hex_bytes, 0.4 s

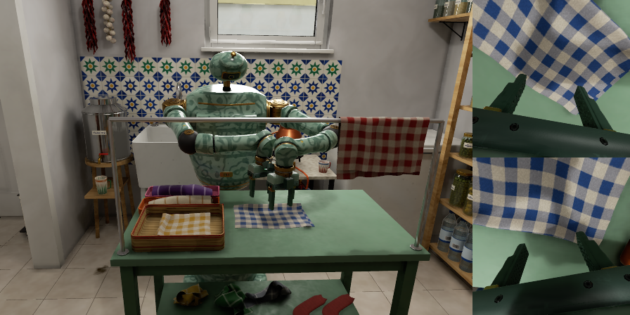R 107 527 1212, -4 100 -2, -88 -5 -47, 73. L 172 525 1100, -2 100 -1, 88 3 47, 72. Base. Camera 596, 0 30 95, 100 -2 0

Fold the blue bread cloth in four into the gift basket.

8CF74D88A8387DFB525747AC6EE8967AB81FB5C4D2800800800
